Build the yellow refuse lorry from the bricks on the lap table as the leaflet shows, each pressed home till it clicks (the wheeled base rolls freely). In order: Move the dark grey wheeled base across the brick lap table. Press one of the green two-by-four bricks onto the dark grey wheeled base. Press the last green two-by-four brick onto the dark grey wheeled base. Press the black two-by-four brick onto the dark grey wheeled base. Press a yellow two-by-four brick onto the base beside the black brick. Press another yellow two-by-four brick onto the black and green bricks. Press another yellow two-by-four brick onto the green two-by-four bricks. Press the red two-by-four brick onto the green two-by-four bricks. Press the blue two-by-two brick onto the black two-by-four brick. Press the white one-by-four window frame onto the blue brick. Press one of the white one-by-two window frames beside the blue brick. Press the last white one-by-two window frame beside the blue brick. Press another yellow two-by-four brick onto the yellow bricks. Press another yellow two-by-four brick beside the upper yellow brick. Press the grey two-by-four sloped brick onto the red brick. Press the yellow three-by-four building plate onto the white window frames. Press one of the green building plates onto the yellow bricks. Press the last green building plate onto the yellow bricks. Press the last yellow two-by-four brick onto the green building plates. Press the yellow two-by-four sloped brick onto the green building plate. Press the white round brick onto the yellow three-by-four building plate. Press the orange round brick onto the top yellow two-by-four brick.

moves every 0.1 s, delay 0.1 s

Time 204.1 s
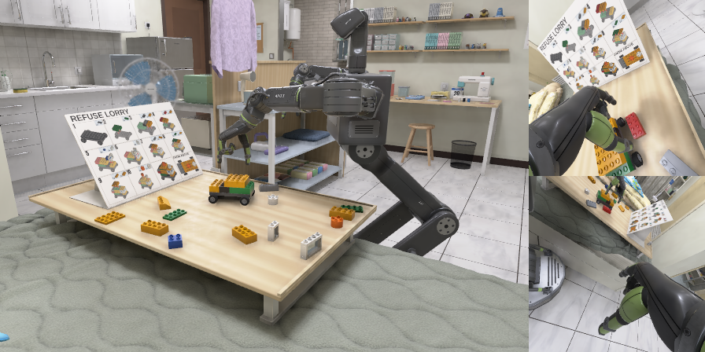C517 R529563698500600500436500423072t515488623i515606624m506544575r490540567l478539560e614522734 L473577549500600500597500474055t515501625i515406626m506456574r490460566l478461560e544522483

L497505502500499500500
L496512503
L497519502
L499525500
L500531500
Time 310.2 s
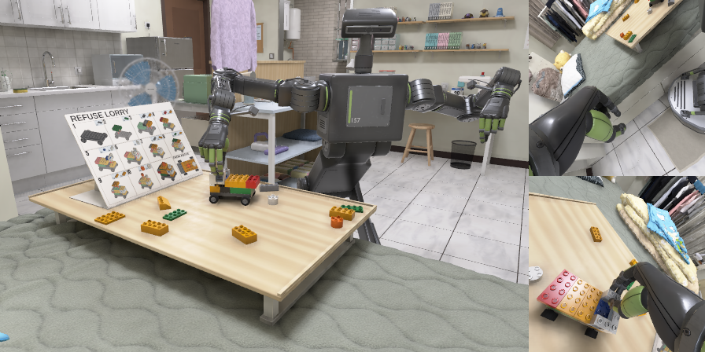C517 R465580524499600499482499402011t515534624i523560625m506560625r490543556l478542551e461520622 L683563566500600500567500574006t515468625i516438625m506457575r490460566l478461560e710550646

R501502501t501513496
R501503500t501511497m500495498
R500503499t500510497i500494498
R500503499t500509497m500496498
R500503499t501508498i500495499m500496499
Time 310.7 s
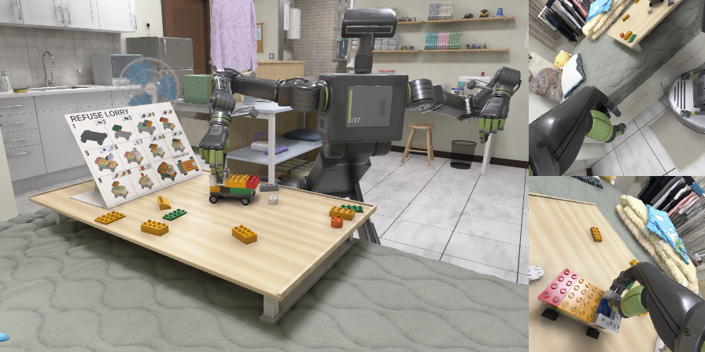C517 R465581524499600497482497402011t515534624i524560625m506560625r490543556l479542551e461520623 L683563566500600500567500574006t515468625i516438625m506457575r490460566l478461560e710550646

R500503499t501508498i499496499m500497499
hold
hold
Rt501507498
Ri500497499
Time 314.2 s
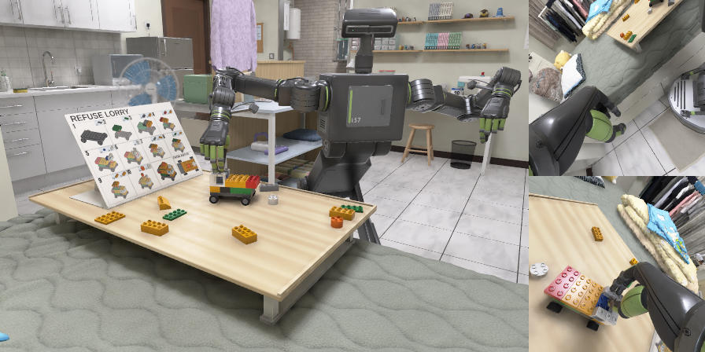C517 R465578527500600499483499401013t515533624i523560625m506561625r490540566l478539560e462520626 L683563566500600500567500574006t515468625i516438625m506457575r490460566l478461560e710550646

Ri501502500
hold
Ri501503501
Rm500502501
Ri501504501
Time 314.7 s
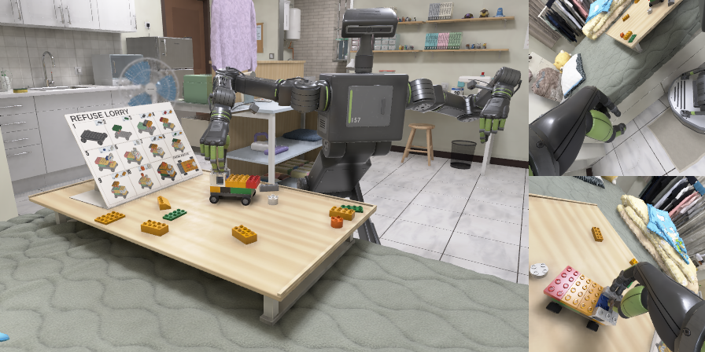C517 R465579527500600499483499401013t515532624i524559625m506560625r490540566l478539560e462520626 L683563566500600500567500574006t515468625i516438625m506457575r490460566l478461560e710550646

Ri501504501
Rm500502501
Rt500499500i501505502m500503501
R500502500500500500500i501506502m500504501
R499499499
R499496499i500506502
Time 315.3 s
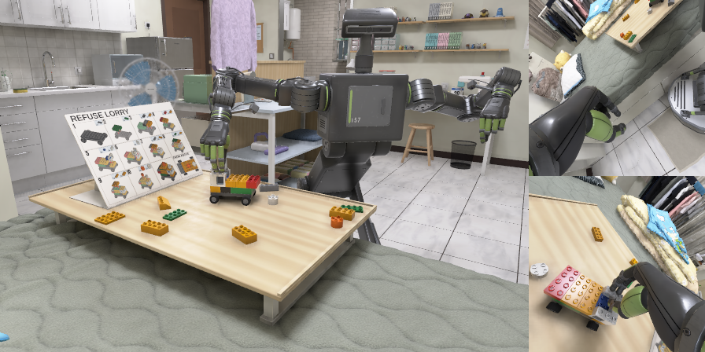C517 R465578527500600498483498401015t515532624i524561625m506562625r490540566l478539560e462520626 L683563566500600500567500574006t515468625i516438625m506457575r490460566l478461560e710550646

R499491498i500502500m500499500
R497485493500501500500i499498499
R492482485500502500500t500494500i500502499m500504500
R485484473500504500500t500484500i500514500m500515500
R479488463500506500500t500485500i500513500
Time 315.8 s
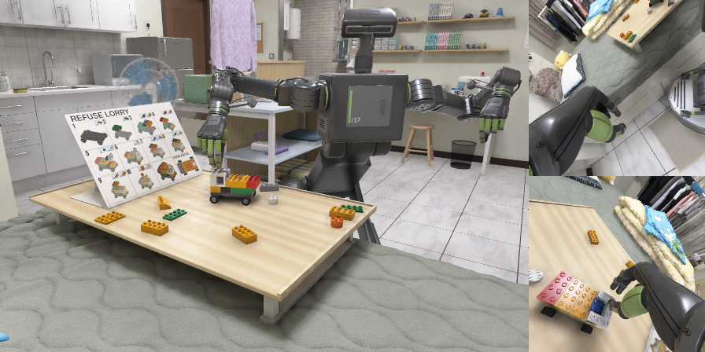C517 R463573524500600498481498402019t515530624i524565626m506564626r490540566l478539560e461519624 L683563566500600500567500574006t515468625i516438625m506457575r490460566l478461560e710550646

R476496458501506499500
R475504457500506500500
R475508457500507501500
R475509457500507501500
R475510457500507500500
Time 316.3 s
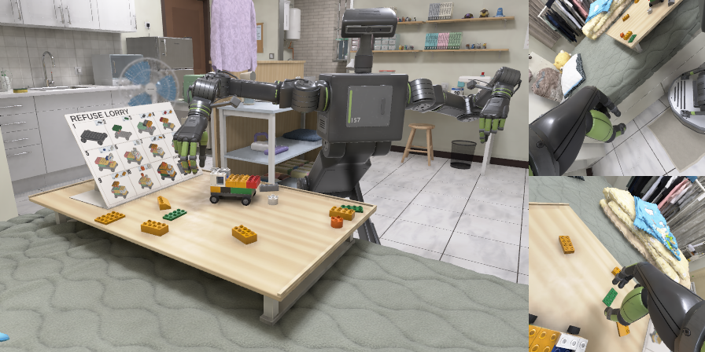C517 R450572502500600500470500405048t515515624i524578626m506578626r490540566l478539560e455523602 L683563566500600500567500574006t515468625i516438625m506457575r490460566l478461560e710550646

R475511457500507500500
R475512458499506501500
R476514459499506501500
R478517462500506501500
R482520468500505501500
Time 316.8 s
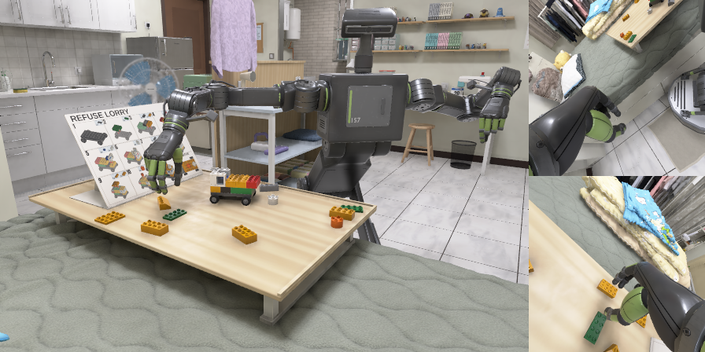C517 R435579480501600500459500409048t515515624i524578626m506578626r490540566l478539560e456531577 L683563566500600500567500574006t515468625i516438625m506457575r490460566l478461560e710550647

R487519478500504501500
R492516488
R497509495
hold
hold
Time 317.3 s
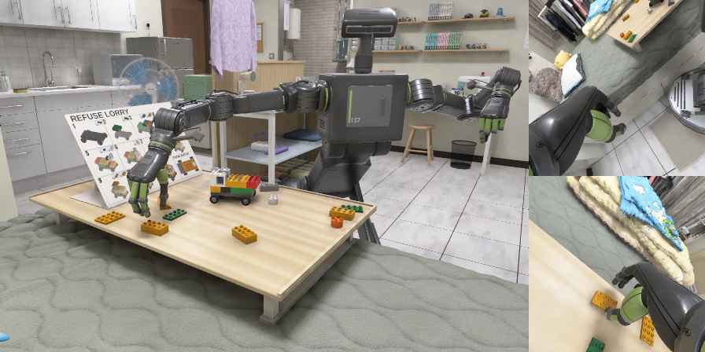C517 R429588469501600500454501411048t515515624i524578626m506578626r490540566l478539560e461537563 L683563565500600500567500574006t515468625i516438625m506457575r490460566l478461560e710550647

hold
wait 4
R501498500
hold
R501499500
hold
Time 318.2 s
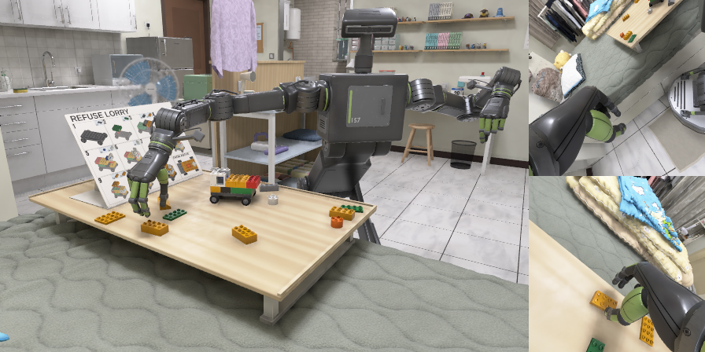C517 R429588469500600500454500411048t515515624i524578626m506578626r490540566l478539560e460537564 L683563566500600500567500574006t515468625i516438625m506457575r490460566l478461560e710550647

hold
R499507502
R497516504
R497522504499500501500
R498524503
R499519501
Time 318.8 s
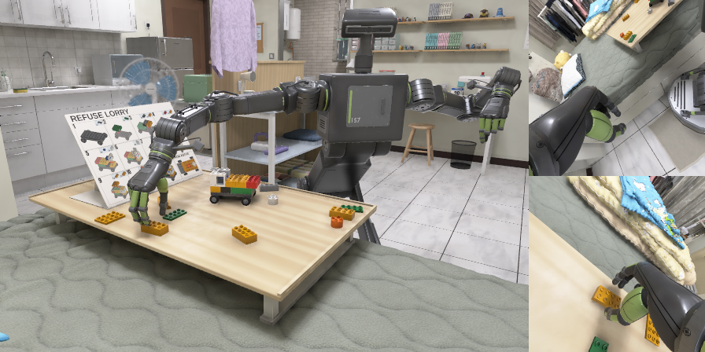C517 R428595471500600499454499411048t515515624i524578626m506578626r490540566l478539560e460538565 L683563566500600500567500574006t515468625i516438625m506457575r490460566l478461560e710550647

R500513500
R501506500
hold
hold
R500499500t500506500i500494500m500494500
hold
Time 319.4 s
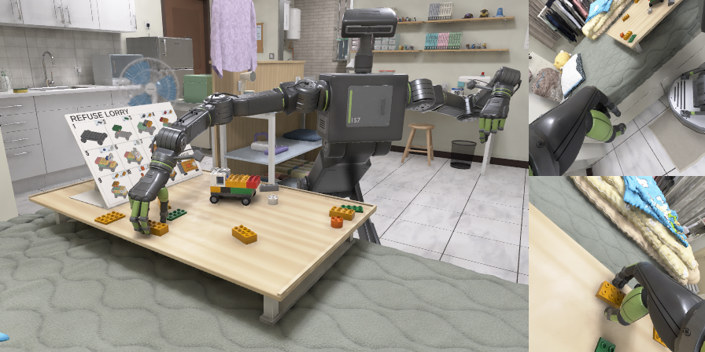C517 R428600471500600499454499411047t515515624i524578626m506578626r490540566l478539560e460539565 L683563566500600500567500574006t515468625i516438625m506457575r490460566l478461560e710550647

Rt500506500i500494500m500494500
Rt500504500i500494500m500494500
Rt500504500i500494500m500494500
Rt500504500i500494500m500494500
Rt500500499i500493500m500494500
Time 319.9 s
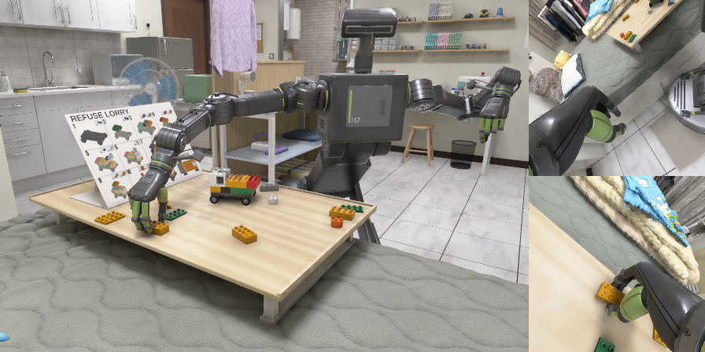C517 R428600471500600499454499411030t515523625i524567626m506568626r490540566l478539560e460539565 L683563566500600500567500574006t515468625i516438625m506457575r490460566l478461560e710550647

Rt500507499i499496499m500497499l501500499
Rt502520495i499492497m500493496r500500498l501501498
Rt503532490i498488495m499489494r500500497l501500497
Rt503532489i498486495m499487494r500500497l501500497
Rt503532489i498484495m499485494r500500497
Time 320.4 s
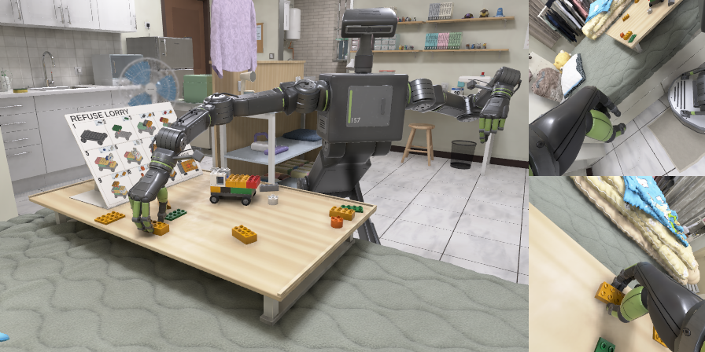C517 R428600471500600499454499411026t515525624i524566625m506566625r490540564l479539557e460539565 L683563566500600500567500574006t515468625i516438625m506457575r490460566l478461560e710550647

Rt503531489r500500497l500500498
Rr500500497l500500498
Rr500500497l500500498
R502498500
R507488502500499500500r500501498l500501498
R514478506500497500500
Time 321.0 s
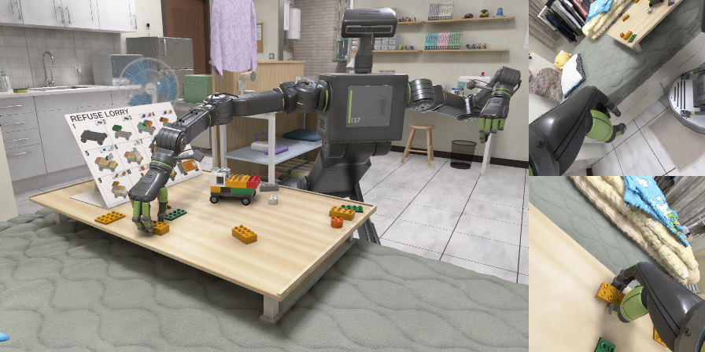C517 R428600471500600499454499411026t515525624i524565625m506566625r491540559l479539554e460539565 L683563566500600500567500574006t515468625i516438625m506457575r490460566l478461560e710550647

R526473513500494500500
R537472518500492500500r499501498l500501499
R542475521500491499500
R544479522500490499500
R545482522501490499500r500502499l500501499
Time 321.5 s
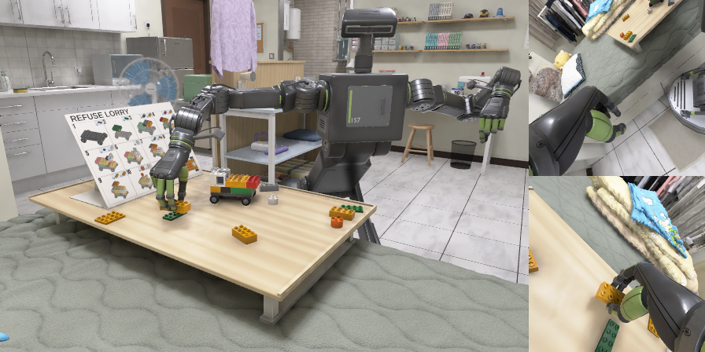C517 R443587479500600499464499407026t515525624i524565625m506566625r490541557l478541552e456532577 L683563566500600500567500574006t515468625i516438625m506457575r490460566l478461560e710550647

R546482522501490499500e496492522
R546482521500490499500e498495520
R546482521500490499500
R546482522501490499500
R546482522501490498500
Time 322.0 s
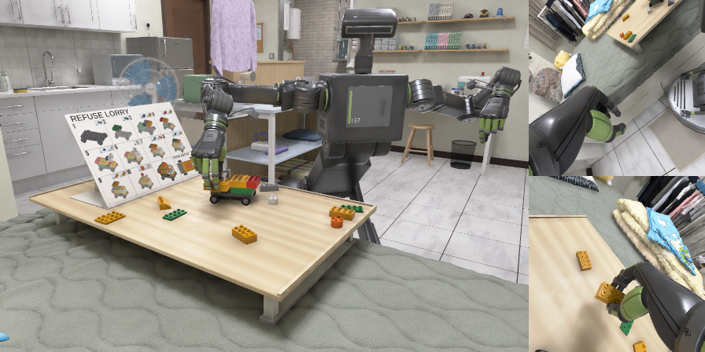C517 R468578491501600498482499402026t515525624i524565625m506566625r490543556l478542551e455527589 L683563566500600500567500574006t515468625i516438625m506457575r490460566l478461560e710550646

R546483521500490498500
R545484521500490499500
R544488520501490499500
R541495519501491499500
R530504513501493499500
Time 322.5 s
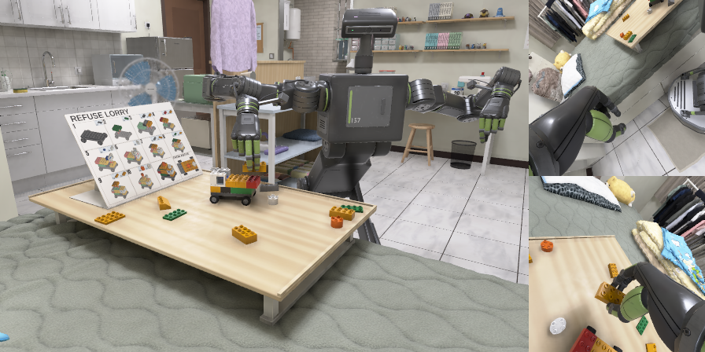C517 R493569503503600499501499400026t515525624i524565625m506566625r490543556l478542551e455524595 L683563566500600500567500574006t515468625i516438625m506457575r490460566l478461560e710550646

R518509507501495499500
R509507503
hold
hold
hold
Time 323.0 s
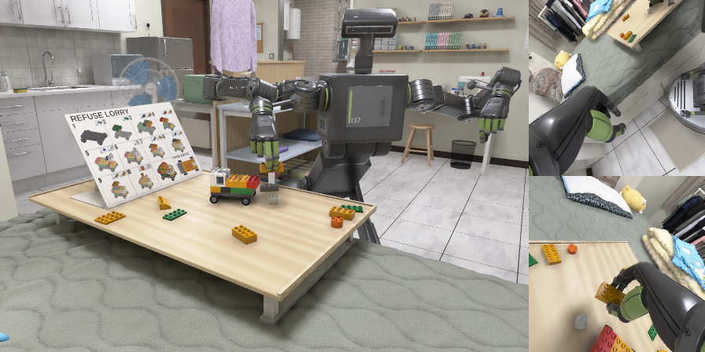C517 R502571508504600500508499400026t515525624i524565625m506566625r490543556l478542551e455524594 L683563566500600500567500574006t515468625i516438625m506457575r490460566l478461560e710550646

hold
hold
R499501498
Rt504531488i497483494m500486494
R500500498
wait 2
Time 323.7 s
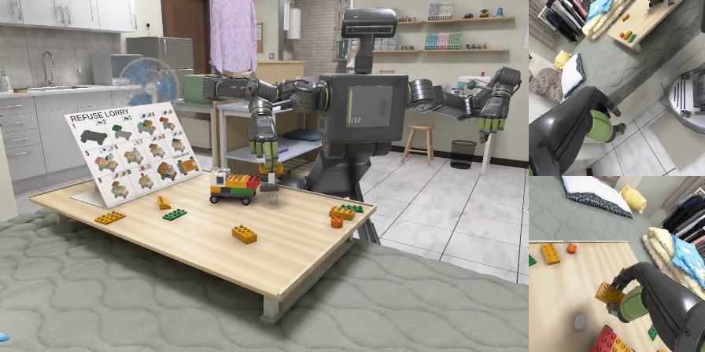C517 R502572507504600500508500400026t515525624i524565625m507566625r490543556l478542551e455524594 L683563566500600500567500574006t515468625i516438625m506457575r490460566l478461560e710550646

R500500499 B500500499
B500500490
B500500473
B500500456
B500500445
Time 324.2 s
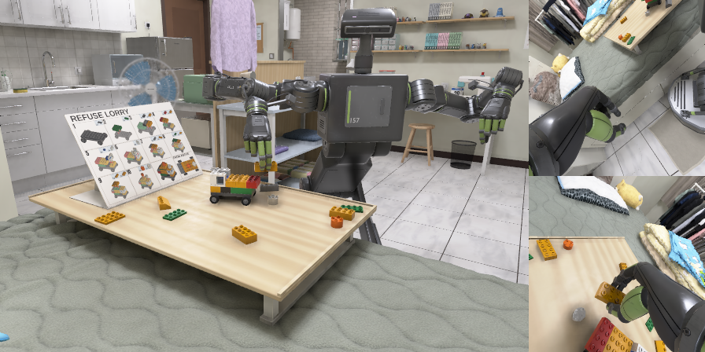C517 R496572512504600500503500400026t515525624i524565625m507566625r490543556l478542551e454524599 L681563560500600500571500570006t515468625i516438625m506457575r490460566l478461560e711550642

B501501441
B501501445
B500500456
B500500472
hold
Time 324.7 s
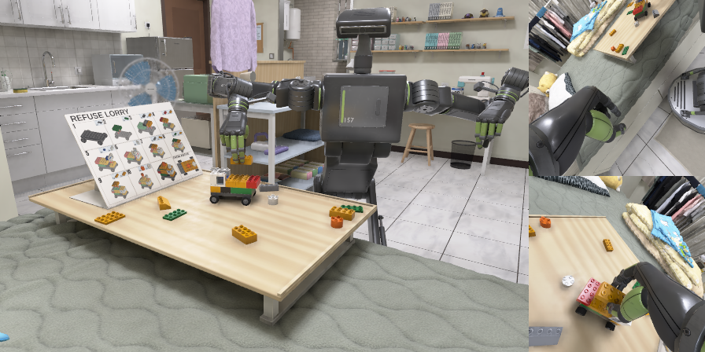C517 R479572531504600499484500401026t515525624i524565625m507566625r490543556l478542551e455524626 L669563543500600500583500555006t515468625i516438625m506457575r490460566l478461560e715550616

hold
hold
hold
hold
R501507498
R502513497
